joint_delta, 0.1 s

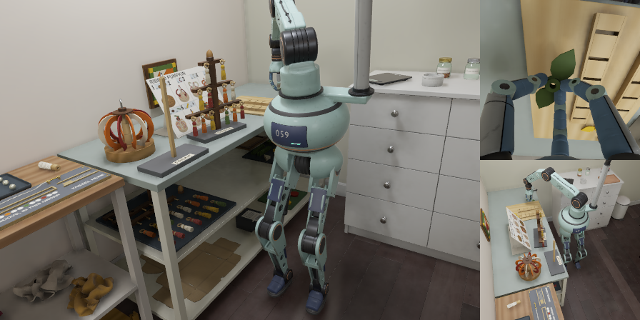R joints 144 68 65 5 53 -123, -551 -373 848, 0 0 -100, 91 -41 0, 13, tips 0 -28 146, 7 4 146, -7 4 145. Torso joints 288. Base. Camera 1178 566 1283, -75 -53 -40, -55 83 -7

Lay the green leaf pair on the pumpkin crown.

R471435569500501554487t500511496i493493495m506492496
